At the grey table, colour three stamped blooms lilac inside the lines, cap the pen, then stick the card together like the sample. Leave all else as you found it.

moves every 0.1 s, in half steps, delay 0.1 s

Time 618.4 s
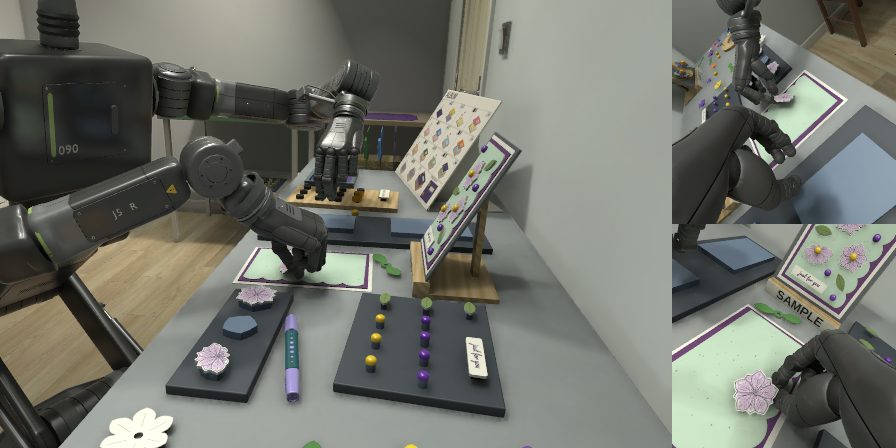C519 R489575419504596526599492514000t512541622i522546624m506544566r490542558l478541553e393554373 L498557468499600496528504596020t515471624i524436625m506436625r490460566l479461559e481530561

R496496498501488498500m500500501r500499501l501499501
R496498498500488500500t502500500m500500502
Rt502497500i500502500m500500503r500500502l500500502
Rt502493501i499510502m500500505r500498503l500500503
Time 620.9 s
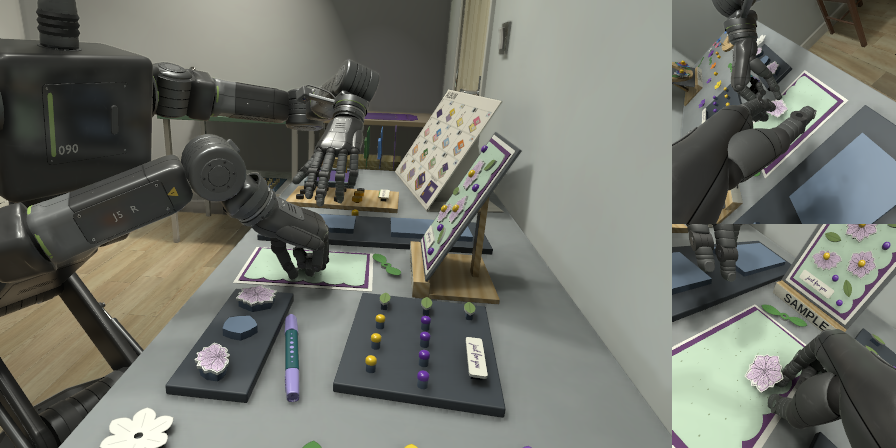C519 R488575419503596527597491521002t516535625i516560625m506544574r491541566l478539559e393554373 L498557468499600496528504596036t567408584i527361603m505354609r483377615l463407604e481530561

Lt492491493i498500500m499495495
Rt499498500 Lt498507505i493518514m499522515r500504503l499496496
Lt494522513i490552525m499573519r502549521l503521512
Rt499498500 Lt484535512i493578520m501601486r506591502l512558510
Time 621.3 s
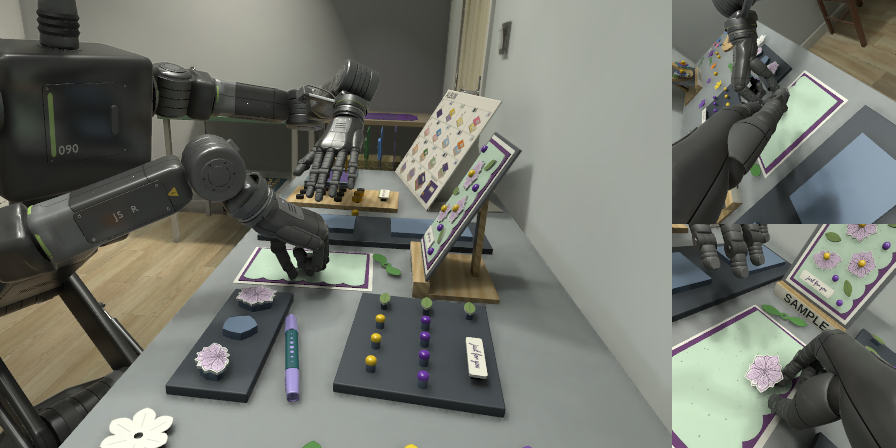C519 R488575419503596527597491521003t515534624i516560625m506544574r491541566l478539559e393554373 L498557468499600496528504596014t557406582i520380618m504374621r483369609l458386593e481530561

Rt499498500 Lt471543502i497570508m502583456r507591464l518576480
Ri498500500 Lt470538493m502539453r506555451l515557460
Rt499498500 Lt478525493i501515497l510523461
Rt499498500 Lt490510496i500503499
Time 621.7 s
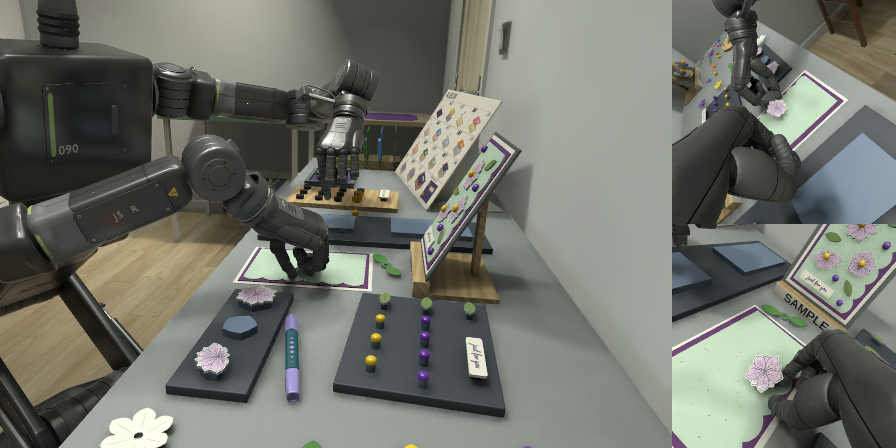C519 R488575419503596527597491521004t515533624i515560626m506544574r491541566l478539559e393554373 L498557468499600496528504596000t524453582i517449625m506456576r490460572l477462563e481530561

Lt496502498i500502500m500500497r500501494l501500494
Lt498502499i500503499r500500495l500500498
L497498496
R496496500500498500500 L495500493497498501500
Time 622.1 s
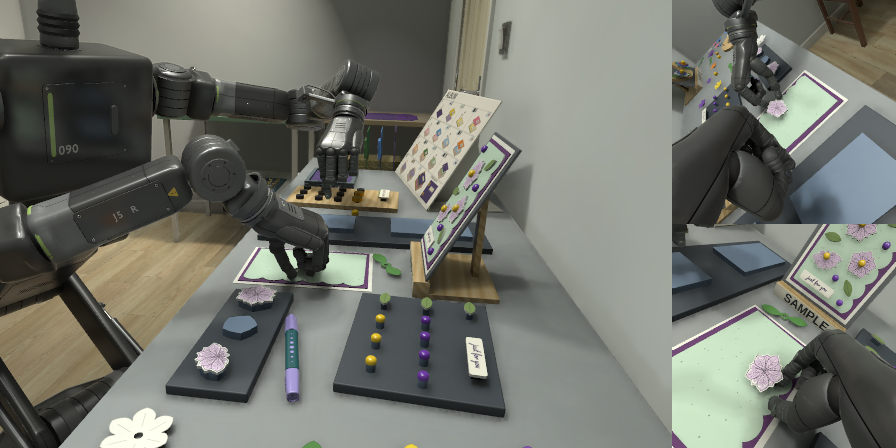C519 R488575419503596527597491521004t515533624i515560626m506544574r491541566l478539559e393554373 L498557467499600496528504596000t521455580i517453624m506456574r490460567l478461560e481530561

R496496500500496500500i499500499 L490502484493494501500i500499500
R496496500500494500500t500499501 L486506475490490502500
R493496501501492498500t500501500 L483508464485486503500
R491498500501492498500 L481512454482482504500i500498501
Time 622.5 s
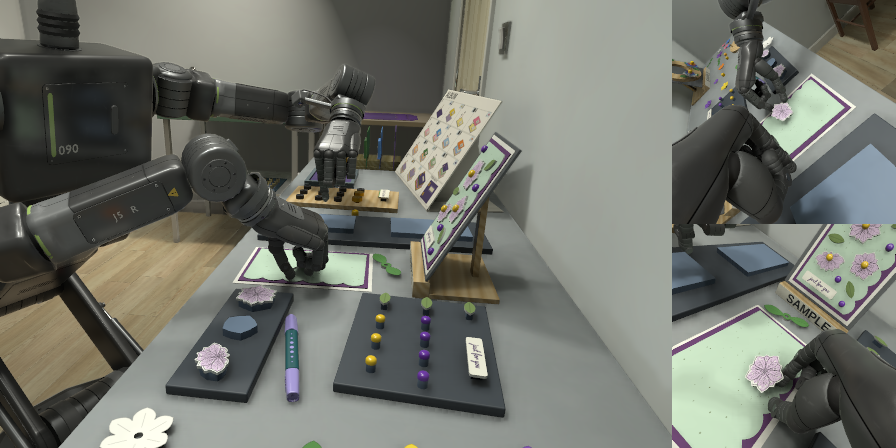C519 R487575419502596527596491526005t514532624i516560625m506544574r491541566l478539559e393554373 L496559461498599487521513597000t521456580i518454624m506456574r490460566l478461560e480531561

R491498500500490500500 L477516448478478502500
R491498500500490500500 L475518444477478501500
R493496501500490500500 L473518443476476503500
R494498499500492500500 L474518441476476503500
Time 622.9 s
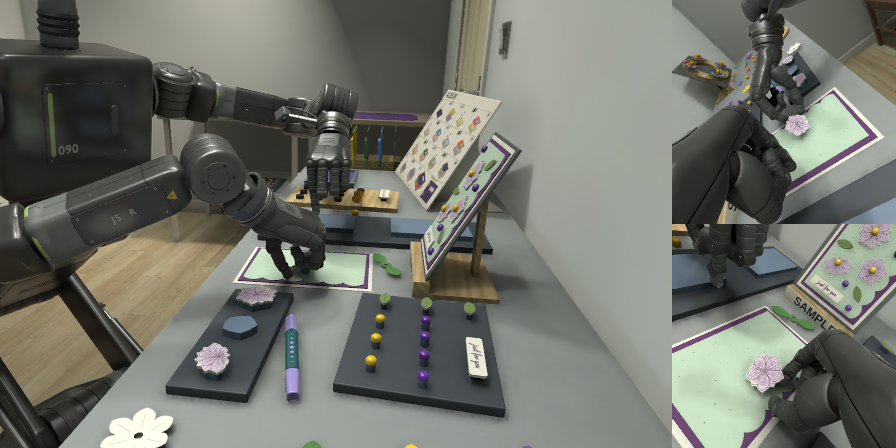C519 R486575419500596527594491532004t515533624i516560625m506544574r491541566l478539559e393554373 L492562451499597474507526596000t521456580i518452625m506456574r490460566l478461560e480536561

R494498499500494500500 L473518443475478501500
R496498500500496500500 L472518445477480497500
Ri498501501 L476516451479482498500
L478510459483484498500
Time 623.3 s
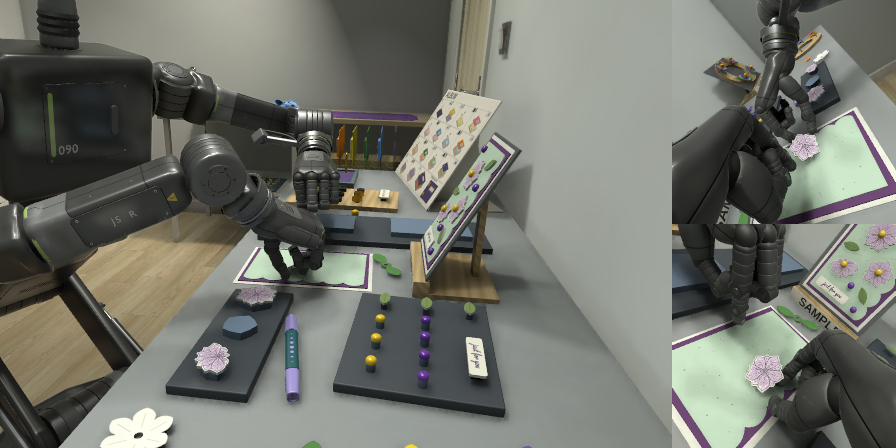C519 R486575419499596527593491535004t515533624i515560625m506544574r491541566l478539559e393553373 L487566439503591459493541591000t521456580i518452625m506456574r490460566l478461560e479542558

L486506470488488498500
L490504481491492500500e499518488
Re500494496 L494502490e500508496
Ri499499499 L496500495498498499500e500502496
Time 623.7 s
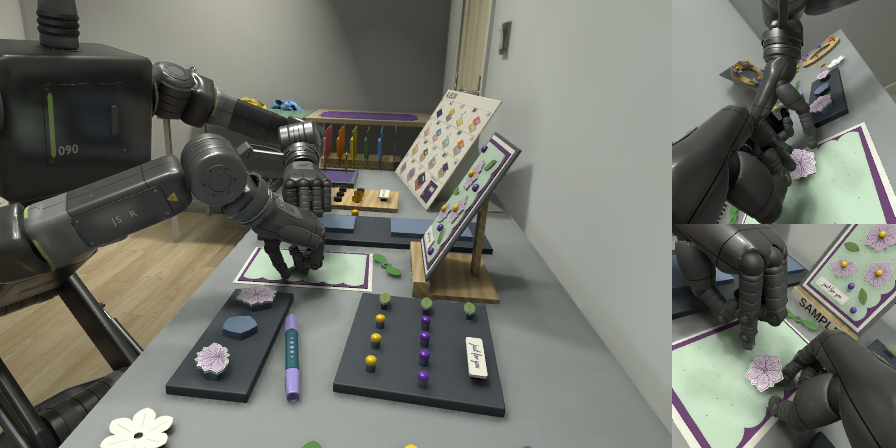C519 R486575419499596527593491535004t515533624i515561626m506544574r491541566l478539559e393553373 L485568434506588453487547587000t521456580i518452625m506456574r490460566l478461560e478547556

R496496498
Ri499499499
hold
hold
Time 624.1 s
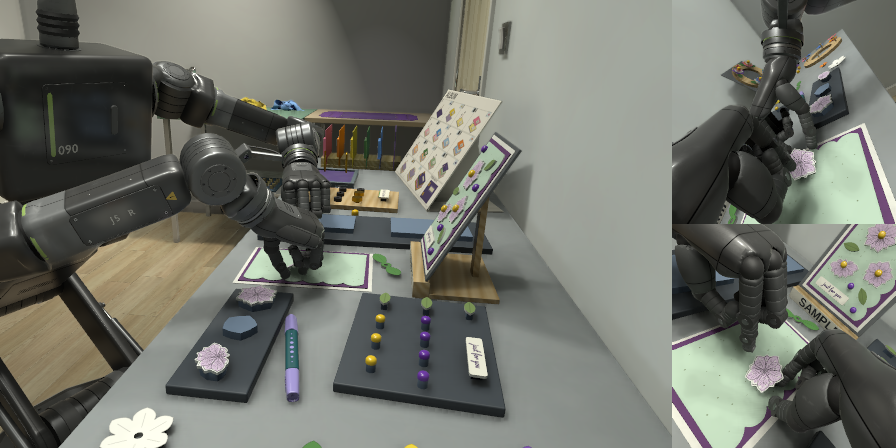C519 R486575419499596527593491535004t515533624i516560625m506544574r491541566l478539559e393552372 L485568434507588453487548587000t521456580i518452625m506456574r490460566l478461560e478547556

L499500497
L498502495
L495508488
L495512484
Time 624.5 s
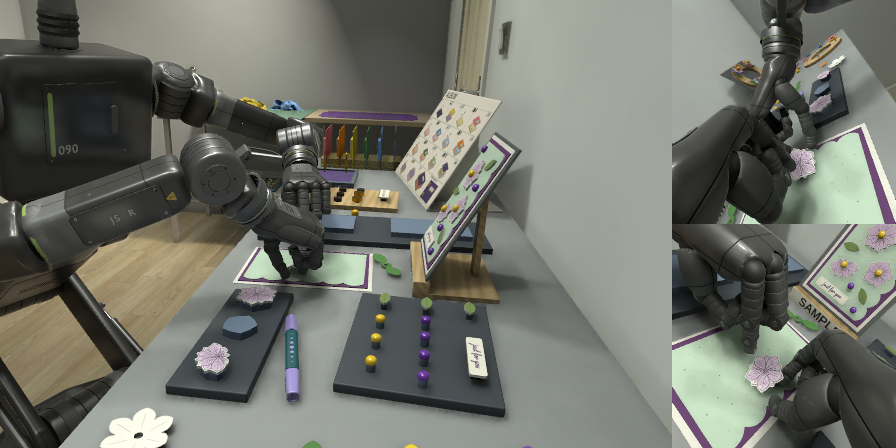C519 R486575419499596527593491535004t515533624i516560625m506544574r491541566l478539559e393552372 L485569433507588453487548587000t521456580i518452625m506456574r490460566l478461560e478548554

L497514480
L497512480
L494508486
L496506491
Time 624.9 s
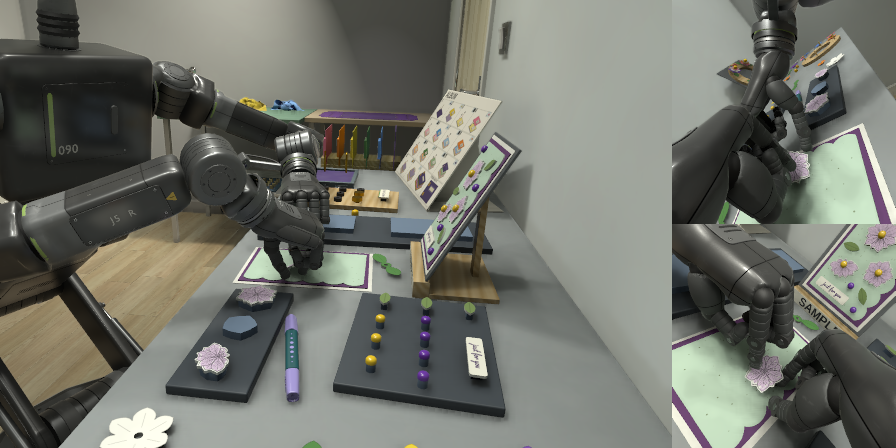C519 R486575419499596527593491535004t515533624i516560625m506544574r491541566l478539559e393552372 L485571429507588453487548587000t521456580i518452625m506456574r490460566l478461560e479550551

L498506495
Ri498501500 L499508497
R497498501i498501501 L499508497
L499508497
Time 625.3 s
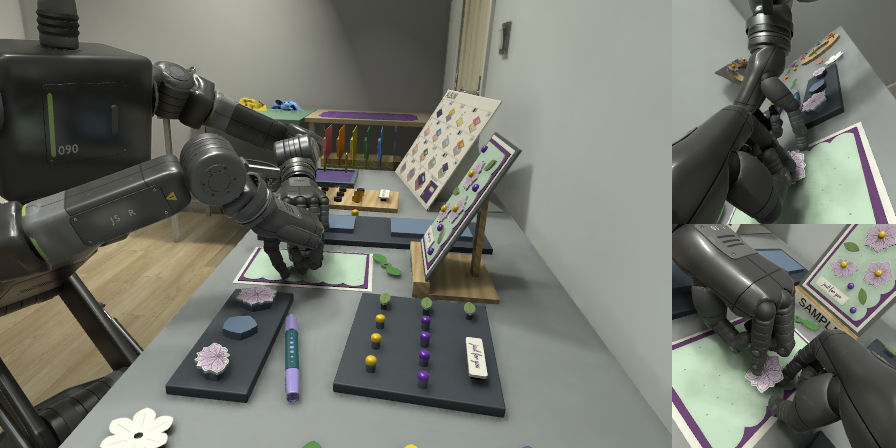C519 R486575419499596527593491535004t515533624i515561626m506544574r491541566l478539559e393552372 L485573429507588453487547587000t521456580i518452625m506456574r490460566l478461560e478551550

R496500503 L499506497
R495500502 L499506497
R494498503i499499499 L501504498
R494498503 L500504500i499500500
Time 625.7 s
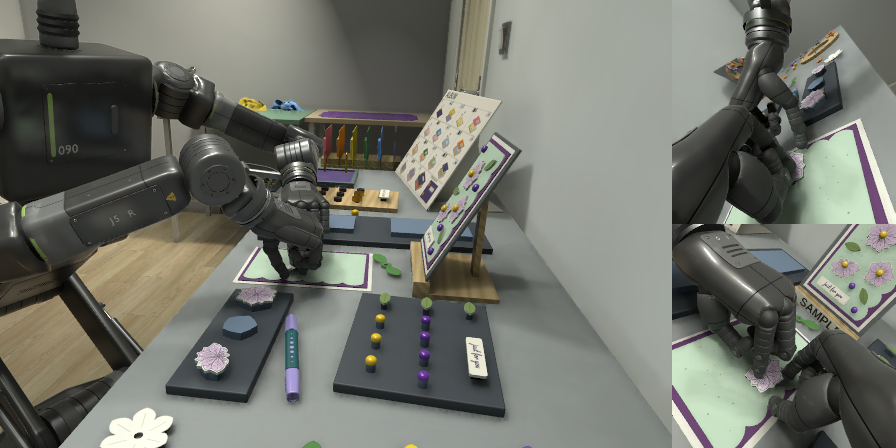C519 R485575419499596527593491535004t515533624i515561626m506544574r491541566l478539559e393553372 L485575428507588453487548587000t521456580i518452625m506456574r490460566l478461560e478552550

L500504500
L498504499
Ri499499499 L498504499
L498506499
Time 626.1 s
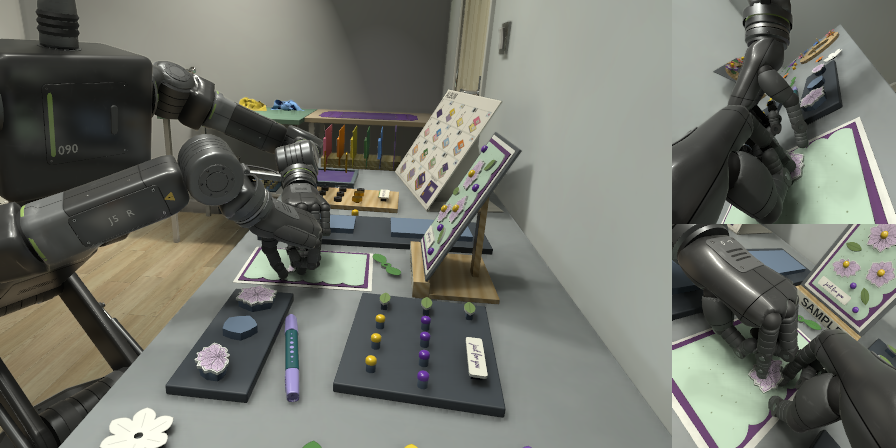C519 R485575420499596527593491535004t515533624i515561625m506544574r491541566l478539559e392553372 L485575428507588453487548587000t521456580i517452625m506456574r490460566l478461560e478552550

hold
hold
Ri499499500 L497502501
hold
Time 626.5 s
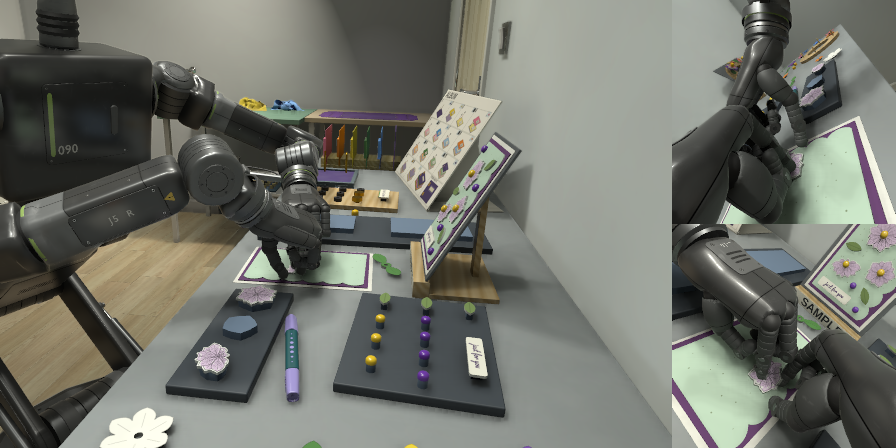C519 R485575420499596527593491535004t515533624i515561625m506544574r491541566l478539559e393553372 L485576428507588453487548587000t521456580i517452625m506456574r490460566l478461560e478552550

Ri499499500
hold
hold
hold
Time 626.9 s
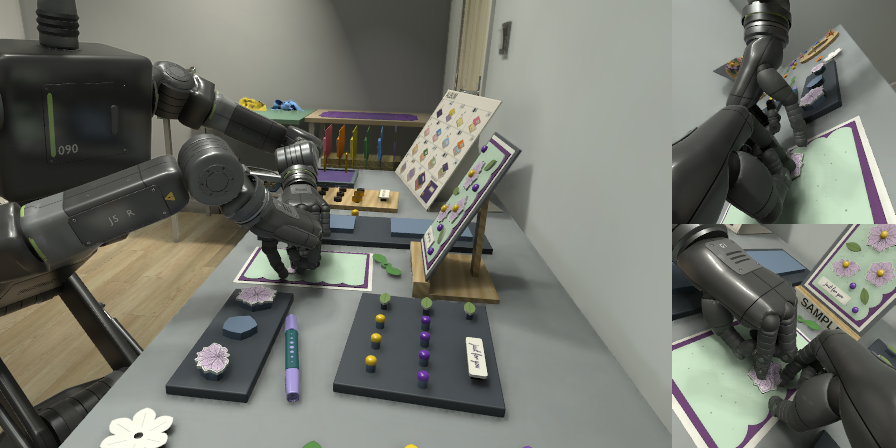C519 R485575420499596527593491535004t515533624i515560625m506544574r491541566l478539559e393553372 L485576428507588453487548587000t521456580i517452625m506456574r490460566l478461560e478552550

R499498502
Ri499499500
hold
hold
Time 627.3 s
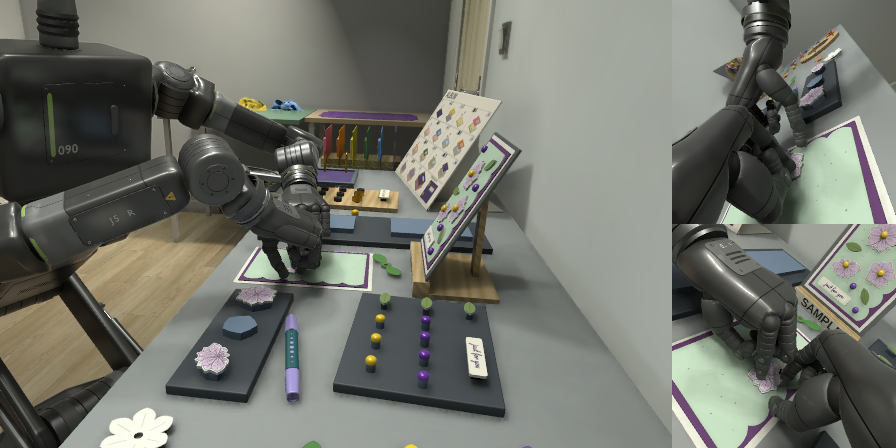C519 R485575420499596527593491535004t515533624i515560626m506544574r491541566l478539559e393553372 L485576428507588453487548587000t521456580i517452625m506456574r490460566l478461560e478552550

hold
L498504499
L498506499
R498498499
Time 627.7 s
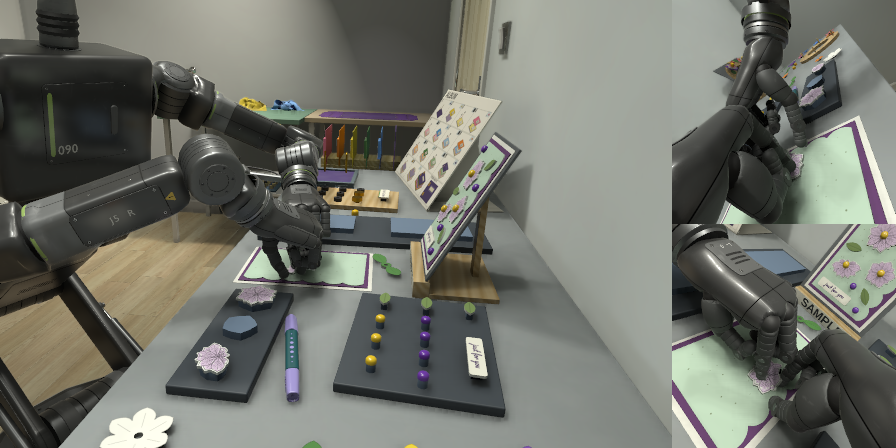C519 R485575420499596527593491535004t515533624i515560626m506544574r491541566l478539559e393553372 L485576428507588452488548587000t521456580i517452625m506456574r490460566l478461560e478553550

R500498496
R502496492
R503496490i499499499
R504496488
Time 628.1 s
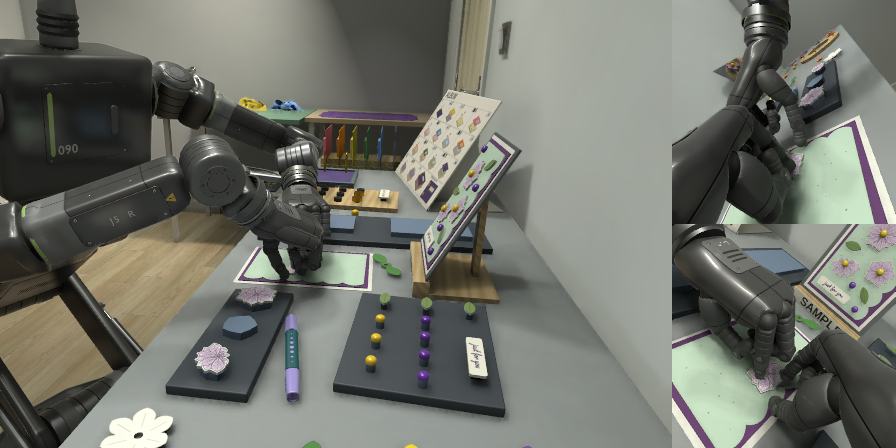C519 R486575419499596527593492535004t515533624i515560626m506544574r491541566l478539559e393553372 L486576428507588452488548587000t521456580i517450625m506456574r490460566l478461560e478553550

R504494488 Li500502499
R504494488
R503494490
R501494494
